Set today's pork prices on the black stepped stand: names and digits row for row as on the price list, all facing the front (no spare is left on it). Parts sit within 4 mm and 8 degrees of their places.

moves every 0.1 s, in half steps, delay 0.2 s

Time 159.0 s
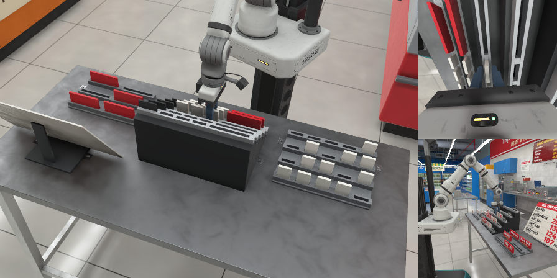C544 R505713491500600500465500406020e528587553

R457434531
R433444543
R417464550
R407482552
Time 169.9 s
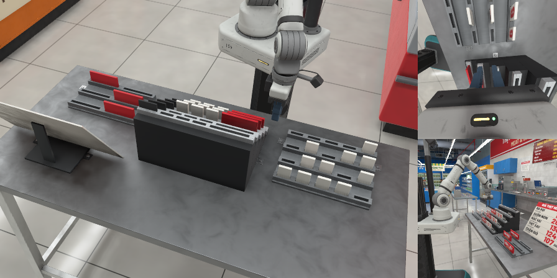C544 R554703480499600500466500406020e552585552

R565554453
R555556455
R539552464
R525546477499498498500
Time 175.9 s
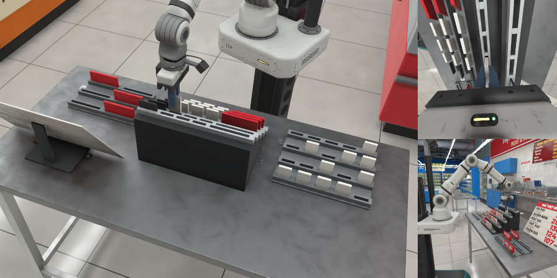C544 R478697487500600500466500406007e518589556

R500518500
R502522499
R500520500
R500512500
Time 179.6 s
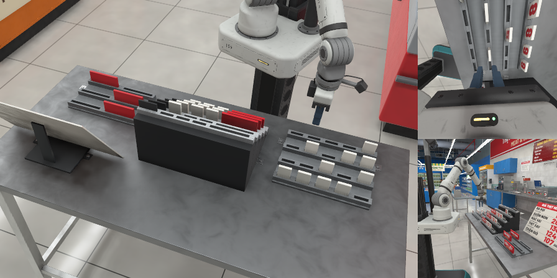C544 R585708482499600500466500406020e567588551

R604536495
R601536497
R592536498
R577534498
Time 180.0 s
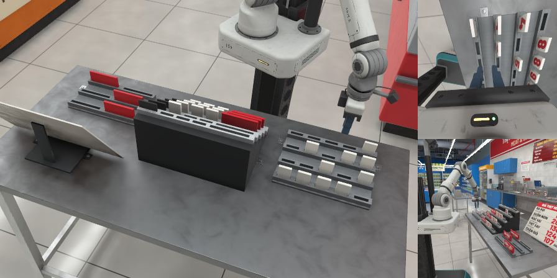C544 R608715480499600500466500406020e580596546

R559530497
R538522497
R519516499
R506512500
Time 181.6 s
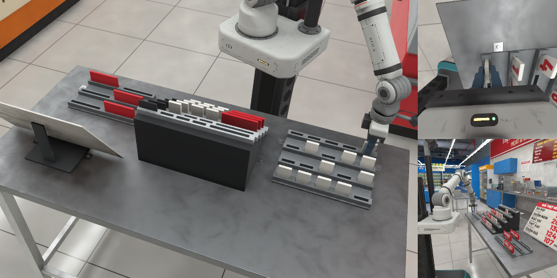C544 R627734480500600500466500406014e593611540

hold
hold
hold
hold
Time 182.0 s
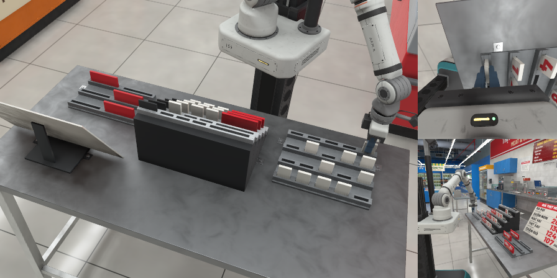C544 R627734480500600500466500406007e593611540

hold
R500484500
R500464500
R499434503
R493416503
R473412507
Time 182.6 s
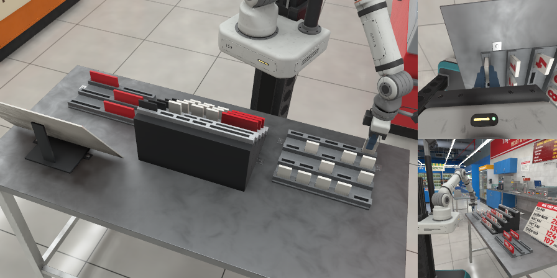C544 R627729480500600500466500406007e592609541

R446420512
R422434515
R409450516
R402462515
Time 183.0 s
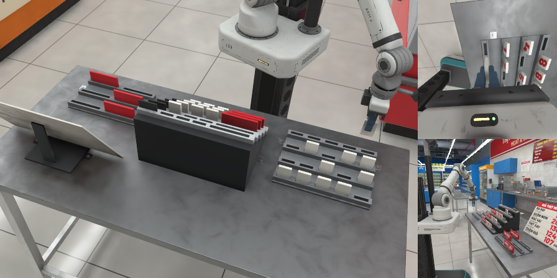C544 R619711481500600500466500406007e586598548

R400468514
R397474513
R396478511
R395480509
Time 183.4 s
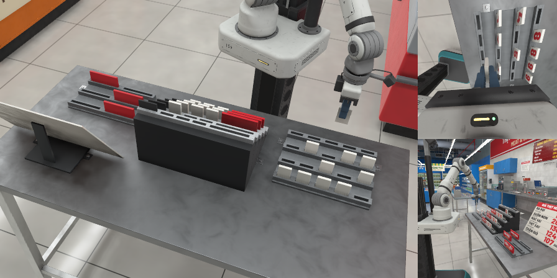C544 R601703484500600500466500406007e574587554

R395482507
R394484505
R393484504
R393486504
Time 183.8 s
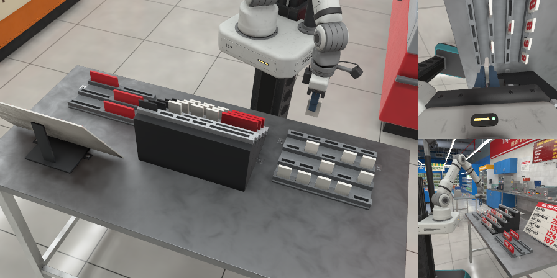C544 R575699487500600500466500406007e562582558

R394488501
R393490499
R393490499
R393490497501500502500
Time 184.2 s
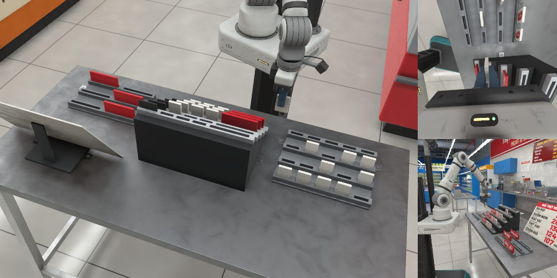C544 R552696487501600500466500406007e552579561

R394492497
R394494495
R393494493
R394496490
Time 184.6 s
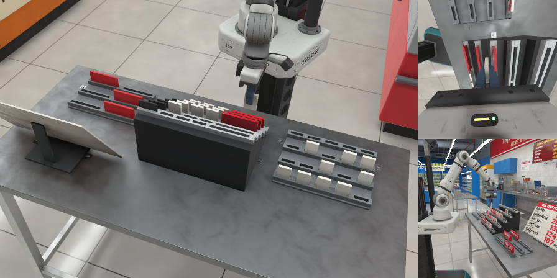C544 R529694487500600500466500406007e543579561

R396498489
R400500488
R406502487
R422504489
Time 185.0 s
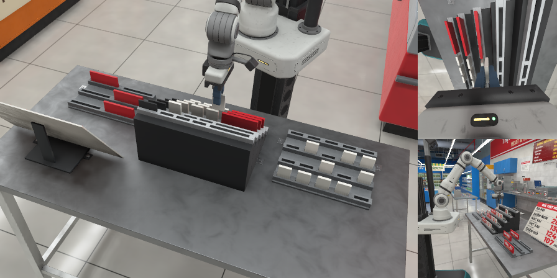C544 R506693485500600500466500406007e533582559

R440508491
R463510494
R479510496
R493508499
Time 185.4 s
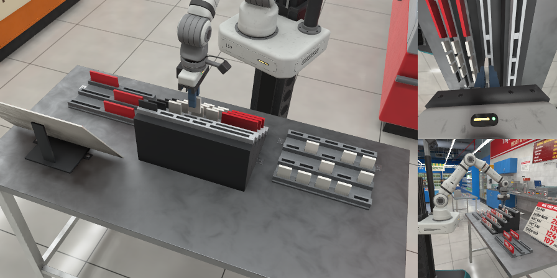C544 R492694483500600500466500406007e525586556

R497506499
hold
hold
hold
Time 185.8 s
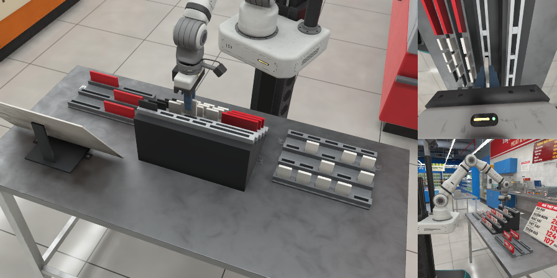C544 R489697483500600500466500406007e523588554

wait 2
R502506499
R502512499
R502516499
R501518502
R501520502
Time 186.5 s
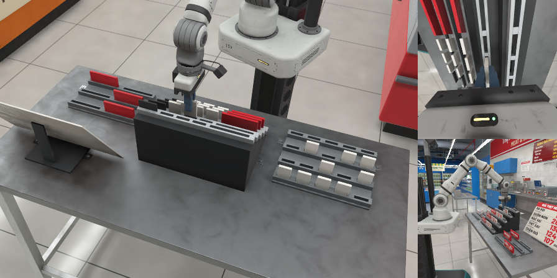C544 R489698482500600500466500406007e523588554

R500522500
R500514500
hold
hold
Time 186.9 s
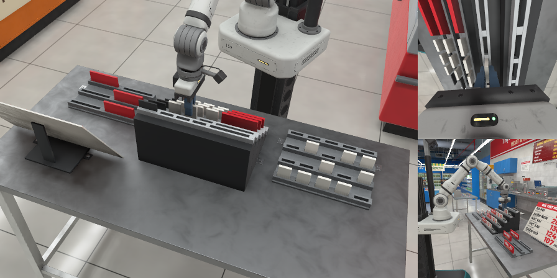C544 R489702482500600500466500406007e522590552

hold
R500500500500500500513
hold
hold
hold
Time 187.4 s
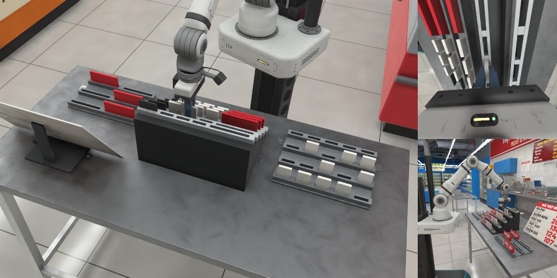C544 R489703483500600500466500406007e522590552

hold
hold
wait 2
R500484500
R504464500
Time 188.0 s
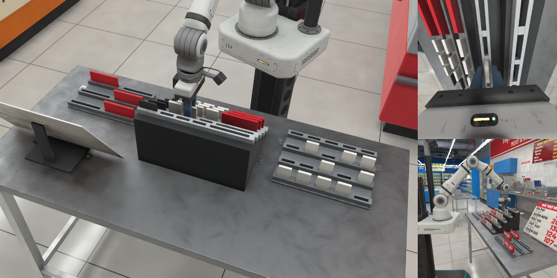C544 R489703483500600500466500406020e522590552

R525444498
R552438495
R579448493
R596466492
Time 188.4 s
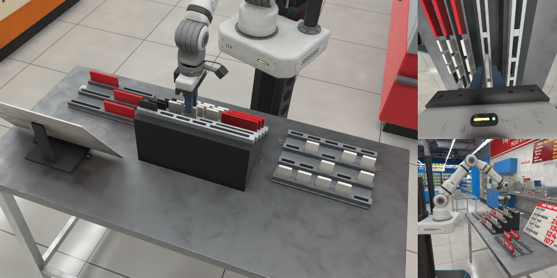C544 R491696482500600500466500406020e524587555

R604484489
R606496490
R606504490
R606508490
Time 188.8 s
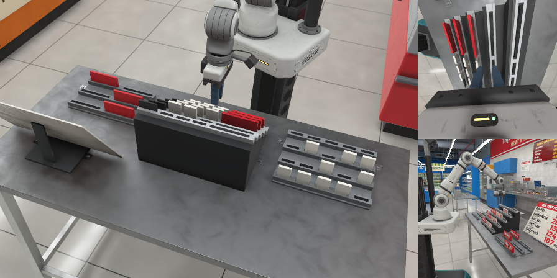C544 R510688480500600500466500406020e534582558

R606514490
R606518488
R606522488
R604524489
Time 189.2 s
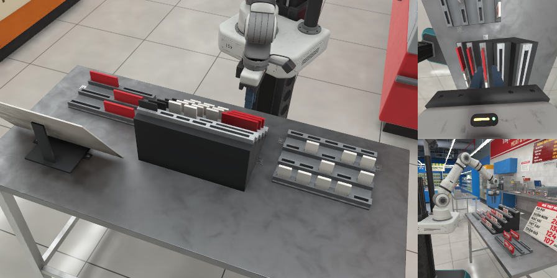C544 R533690478499600500466500406020e544582557

R604528489
R602530490499500498500
R602534490
R600536491
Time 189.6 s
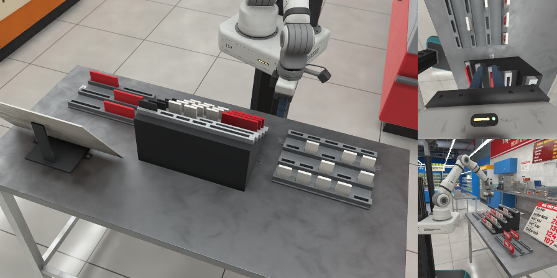C544 R556695475499600501466500406020e553584553

R600538491
R599542489
R598548490
R594550491
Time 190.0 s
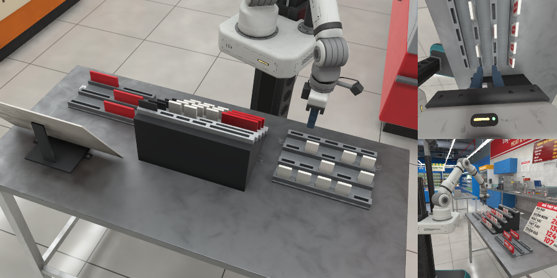C544 R578703473499600500466500406020e564590548

R588552492
R577554492
R560552494
R542544496
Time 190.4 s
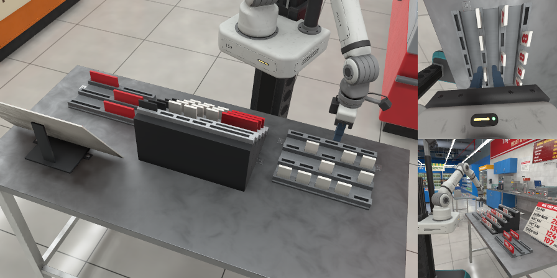C544 R598714471499600500466500406020e575599542

R523532497
R510522498
R504514500
R503508501
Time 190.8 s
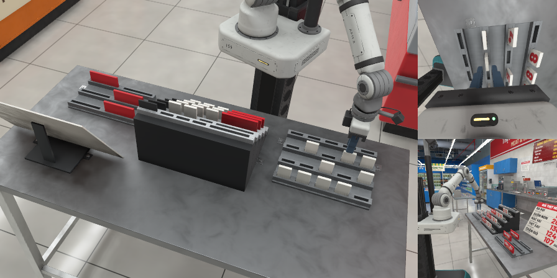C544 R608723469499600500466500406020e581606538

hold
hold
hold
R498520501
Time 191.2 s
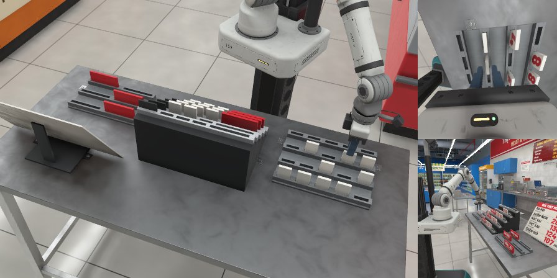C544 R608726469500600500466500406020e582607537

R498540501500500500494
R500544500
R501530497
R500516500
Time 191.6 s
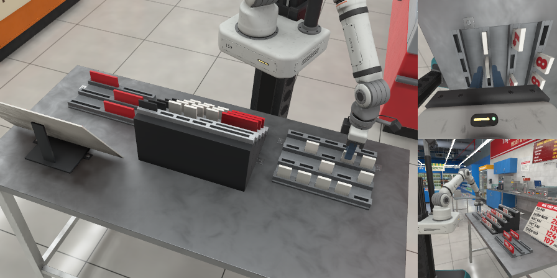C544 R608731470500600500466500406020e582610535

hold
hold
R500498500500500500486
hold
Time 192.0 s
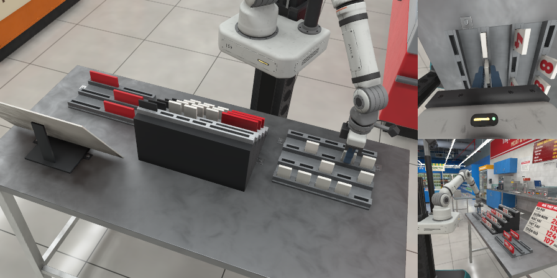C544 R608734469500600500466500406014e583612534

hold
hold
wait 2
R500482500
R498460501
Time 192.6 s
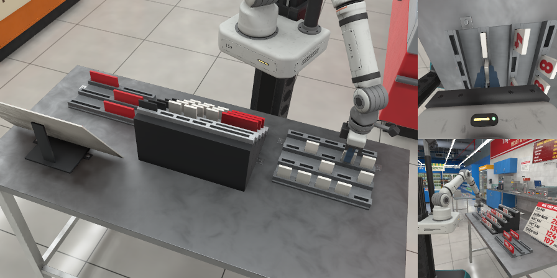C544 R608734469500600500466500406007e583612534

R496430502
R491408504
R469402504
R441412505
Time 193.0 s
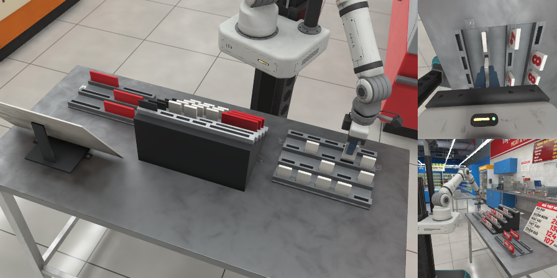C544 R608726469500600500466500406007e581607537

R415430505
R404444508
R397454508
R395460509
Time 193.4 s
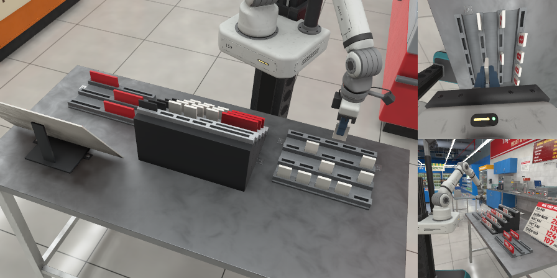C544 R594706471500600500466500406007e573595544

R393466508
R393470508
R392474506
R391476509
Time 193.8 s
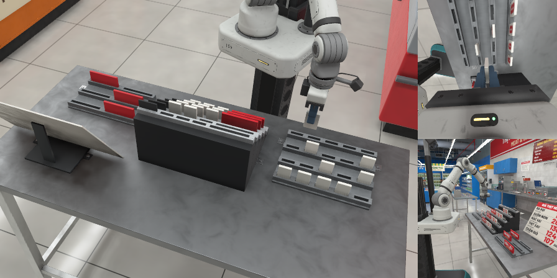C544 R571698473500600500466500406007e561588550

R389478510
R389482510
R390484507
R390488507
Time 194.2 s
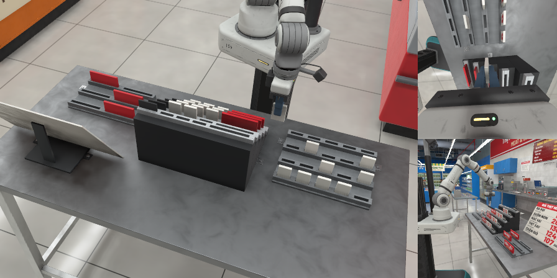C544 R547692475501600500466500406007e551584554

R388490508
R388494508
R393500508
R399506508
